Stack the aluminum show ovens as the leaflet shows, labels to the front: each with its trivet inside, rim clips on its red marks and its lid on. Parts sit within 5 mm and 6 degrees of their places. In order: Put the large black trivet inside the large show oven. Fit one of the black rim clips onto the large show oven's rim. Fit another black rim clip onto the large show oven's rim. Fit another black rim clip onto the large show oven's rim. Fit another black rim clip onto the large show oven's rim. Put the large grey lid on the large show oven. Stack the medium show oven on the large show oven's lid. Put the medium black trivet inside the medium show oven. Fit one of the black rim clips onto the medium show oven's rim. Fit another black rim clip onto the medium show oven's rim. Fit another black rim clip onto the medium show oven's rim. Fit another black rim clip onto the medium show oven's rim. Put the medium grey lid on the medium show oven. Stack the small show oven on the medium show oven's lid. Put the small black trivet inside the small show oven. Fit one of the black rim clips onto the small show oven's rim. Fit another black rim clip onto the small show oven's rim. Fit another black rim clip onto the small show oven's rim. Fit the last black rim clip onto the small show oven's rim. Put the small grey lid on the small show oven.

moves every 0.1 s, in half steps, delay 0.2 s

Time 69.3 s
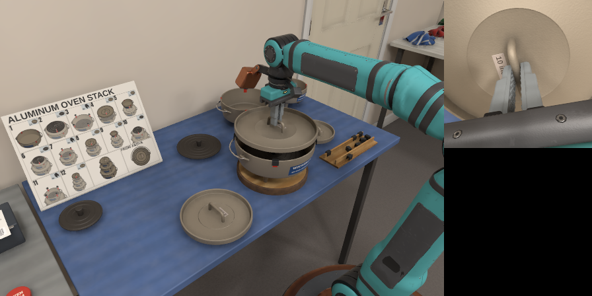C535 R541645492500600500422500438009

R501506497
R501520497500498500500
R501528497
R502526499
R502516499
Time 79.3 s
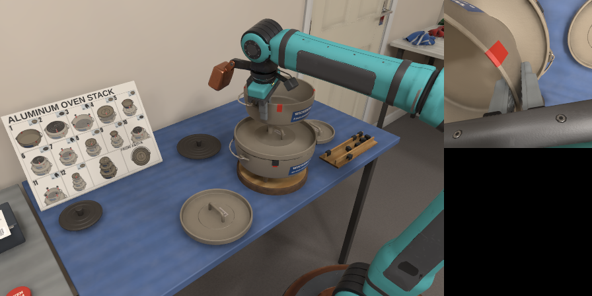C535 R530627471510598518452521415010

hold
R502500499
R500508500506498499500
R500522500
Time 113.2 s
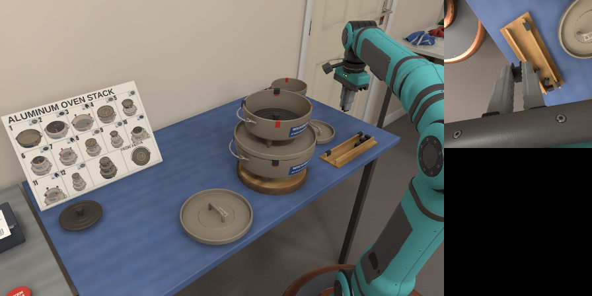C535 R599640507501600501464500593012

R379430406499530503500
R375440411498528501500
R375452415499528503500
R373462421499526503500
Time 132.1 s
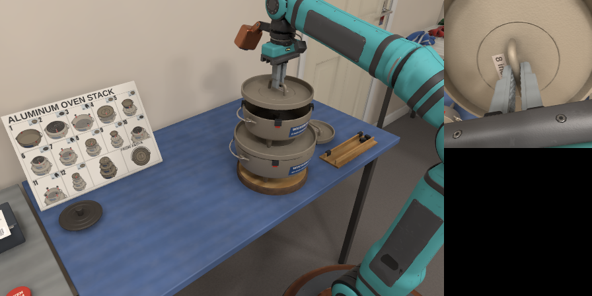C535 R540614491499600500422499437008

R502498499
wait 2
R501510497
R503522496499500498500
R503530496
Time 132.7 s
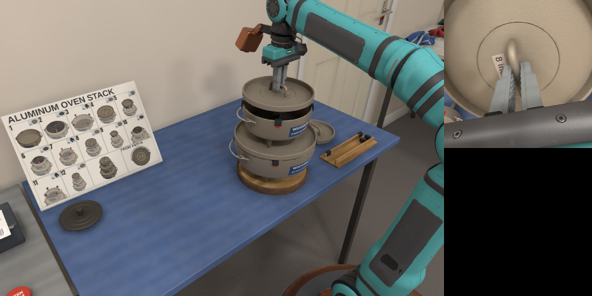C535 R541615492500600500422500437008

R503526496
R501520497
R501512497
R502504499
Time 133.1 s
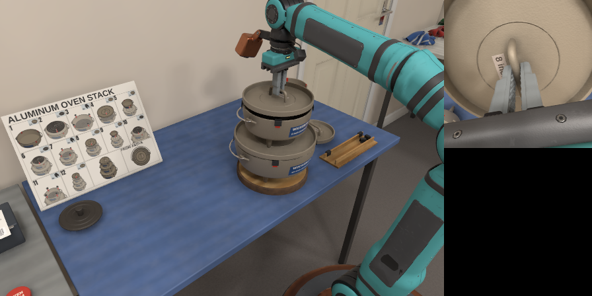C535 R541619492500600500422500437008

R502500499500500500515
R502500499
hold
hold
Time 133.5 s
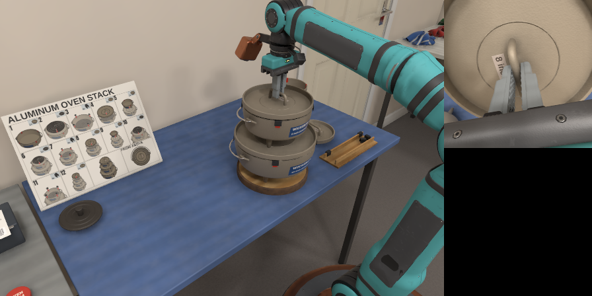C535 R541621492501600500422500437019

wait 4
R503498496
hold
hold
R501482497
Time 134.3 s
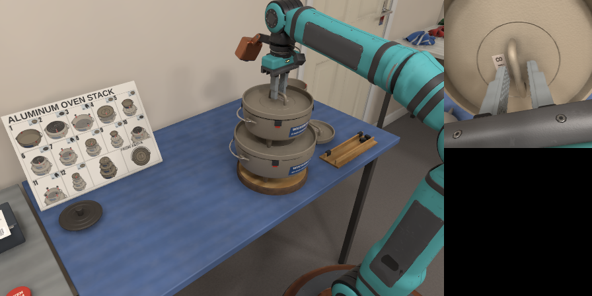C535 R541622492501600500422500437023

R500462500
R503432510
R507416528502498499500
R518440567502492499500
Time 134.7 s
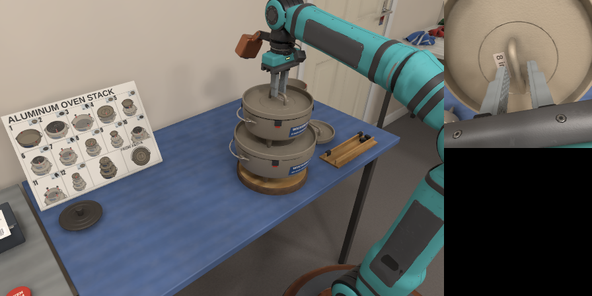C535 R541618492501600500422500437023

R527482607504486498509
R535526637503482496500
R538548647503482496500
R539560644504482496500
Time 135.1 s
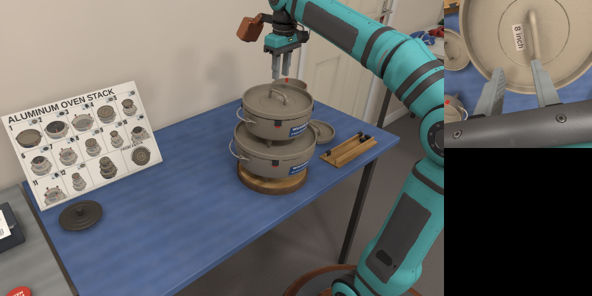C535 R543610504501600501425501434032

R537564640504482496500
R538568638504482496500
R535570637504482496500
R535574637505482497500
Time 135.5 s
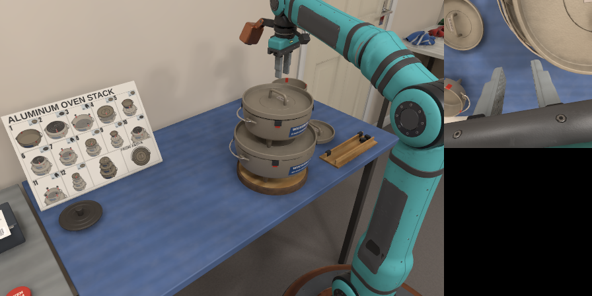C535 R549620528503600503433504426032

R535574637505482497500
R536574634505482497500
R536576634505482497500
R535578632505482497500
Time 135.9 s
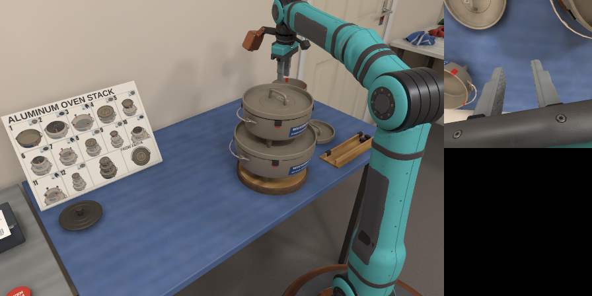C535 R554632551504600505441506420032

R533578633505482497500
R533578633505480497500
R533578633505482497500
R531574625505482497500
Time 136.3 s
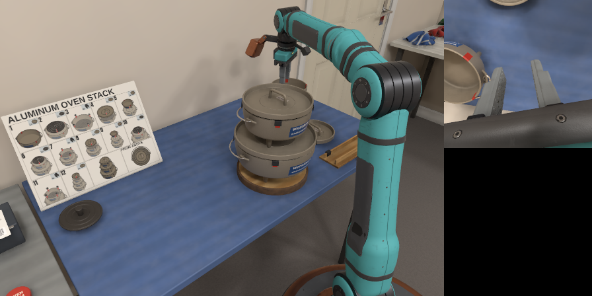C535 R559645574504600507449508414032

R529570611505484497500
R522560579
R513548547504494498500
R504530518
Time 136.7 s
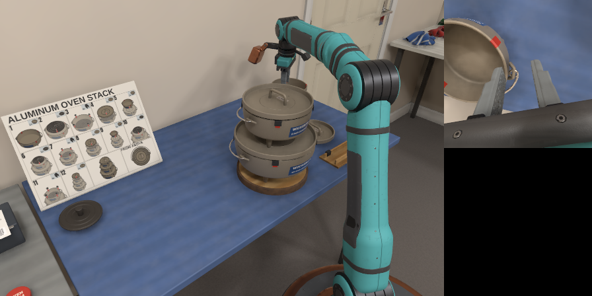C535 R564658594505599510459511410032

hold
hold
hold
R501508502
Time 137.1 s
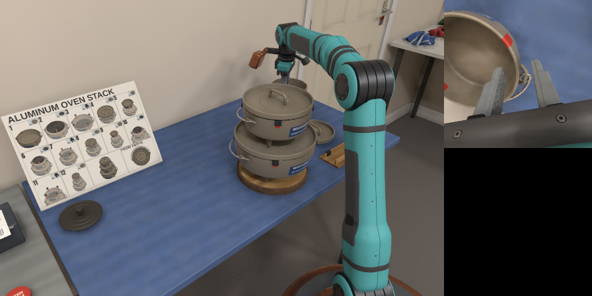C535 R565663599505599511460512409032

R502522504503500501500
R503542505
R504554504
R504558504
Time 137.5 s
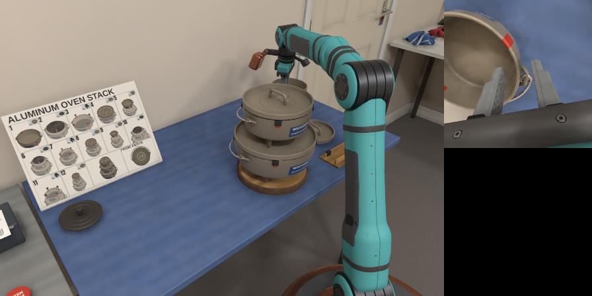C535 R565666599505599512460513409032

R504556504
R504542503
R503532501
R503518501
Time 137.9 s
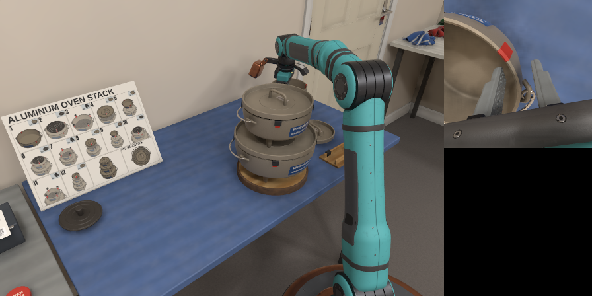C535 R566676600505599512460513409032

R502512499
hold
hold
hold
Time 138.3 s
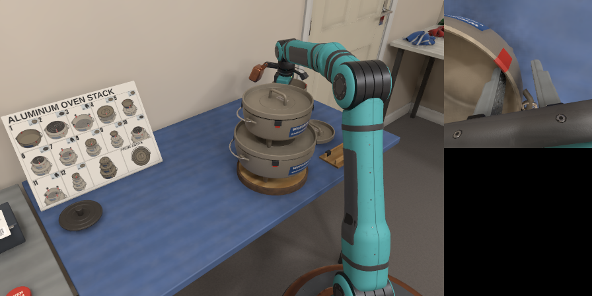C535 R566680601505599512460513409032

R501496497500500500467
hold
hold
hold
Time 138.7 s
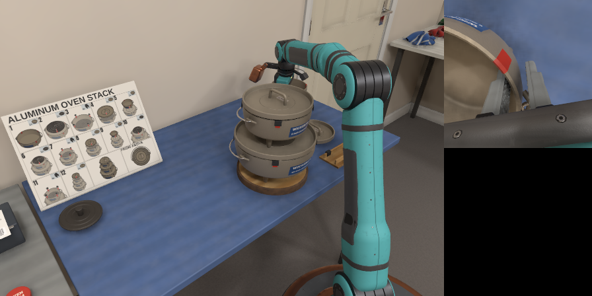C535 R566680601505599512460513409009

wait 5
R501494497
hold
hold
R501482497
R501466497
R500442487
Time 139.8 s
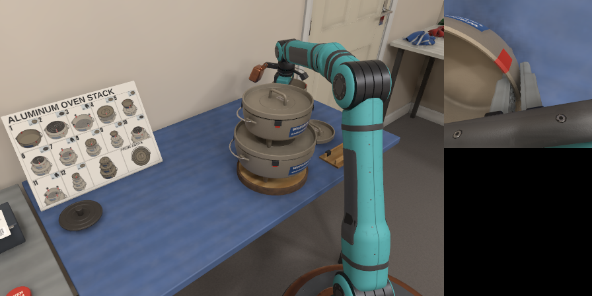C535 R566680601505599511460512409008

R499422471
R497408450
R497404432
R496404421502502499500
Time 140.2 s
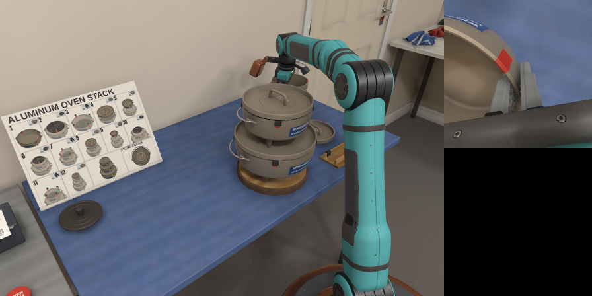C535 R566673599505599511460512409008

R495408418
R492410417502502499500
R491410415
R489410411502502499500
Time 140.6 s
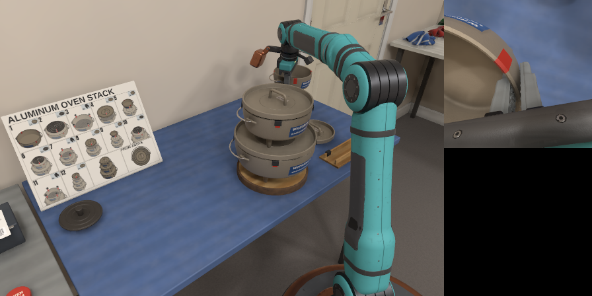C535 R565656586505599511459512410008

R491412411
R488414410502502499500
R487416408502502499500
R485418407
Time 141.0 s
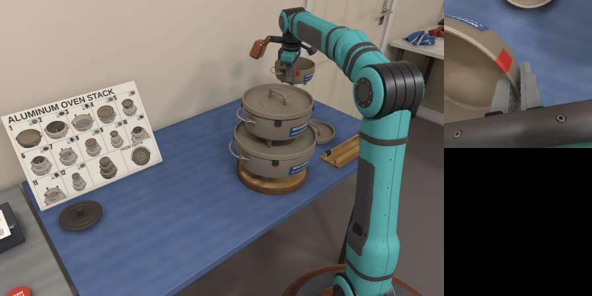C535 R563642571505599511458512410008

R484420405503502501500
R482422406503502501500
R479424405
R478428403502502499500
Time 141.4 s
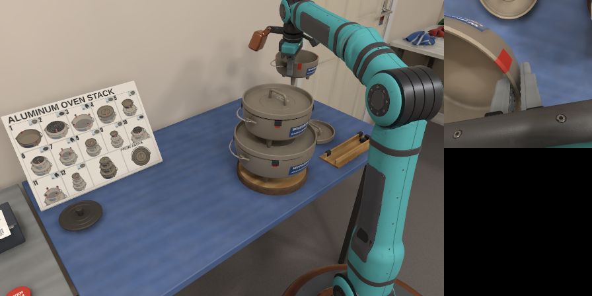C535 R561629556505599511457512411008

R477430400
R474432399502502499500
R473436397502504499500
R470440396
